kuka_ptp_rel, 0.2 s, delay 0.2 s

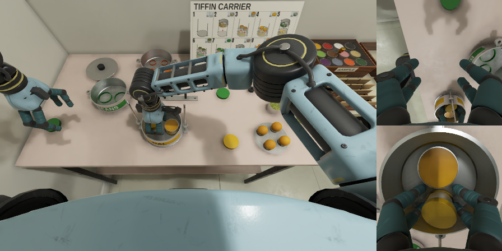R joints 87 -9 -111 76 -87 69 90, 393 116 37, 0 1 -100, -100 10 0, 43, tips 19 -29 131, 19 29 131, -19 31 131, -19 -31 131. L joints 107 95 -106 122 -91 91 22, 364 400 160, 0 0 -100, 100 -9 0, 67, tips 18 42 131, 19 -42 131, -19 -42 131, -19 42 131. Torso joints 675. Base. Head 0 63. Camera 116 2 575, 45 0 -89, 0 -100 0

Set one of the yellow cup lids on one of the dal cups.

R: PTP_REL {A1 0.00, A2 -0.02, A3 0.00, A4 0.03, A5 -0.01, A6 0.00, A7 0.05}
R: GRIP(70.5)
R: SET_thumb({thumb_x 0.0, thumb_y -4.0, thumb_z 0.0})
R: SET_index({index_x 0.0, index_y 4.0, index_z 0.0})
R: SET_middle({middle_x 0.0, middle_y 7.2, middle_z 3.5})
R: SET_ring({ring_x 0.0, ring_y -7.1, ring_z 4.0})
L: GRIP(67.7)
